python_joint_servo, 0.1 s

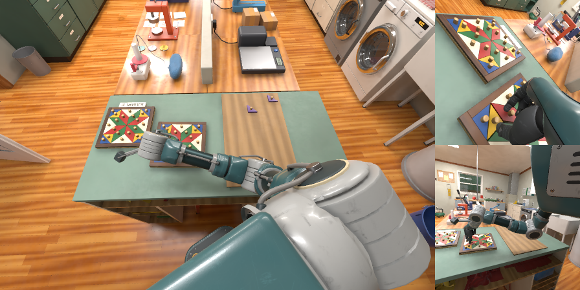R joints 21 15 -44 102 -4 -86 54, 515 -14 65, -1 0 -100, 99 -16 -1, 11, tips 15 29 125, 15 65 125, 6 43 72, -10 41 63, -21 39 58. Torso joints 851. Base. Head -32 60. Camera 109 -37 695, 42 -26 -87, -52 -85 0
arm.servo_j([0.374, 0.254, -0.775, 1.786, -0.077, -1.499, 0.942])
arm.gripper.move(0.011)
arm.move_thumb(0.015, 0.029, 0.125)
arm.move_index(0.015, 0.065, 0.125)
arm.move_middle(0.006, 0.043, 0.072)
arm.move_ring(-0.010, 0.041, 0.063)
arm.move_little(-0.021, 0.039, 0.058)
torso.move(0.851)
base.move(0.000, 0.000, 0.000)
head.move(-0.551, 1.052)

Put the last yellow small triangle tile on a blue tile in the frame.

arm.servo_j([0.391, 0.260, -0.764, 1.826, -0.057, -1.547, 0.927])
arm.gripper.move(0.021)
arm.move_thumb(0.015, 0.019, 0.125)
arm.move_index(0.015, 0.074, 0.125)
arm.move_middle(0.006, 0.043, 0.074)
arm.move_ring(-0.010, 0.041, 0.065)
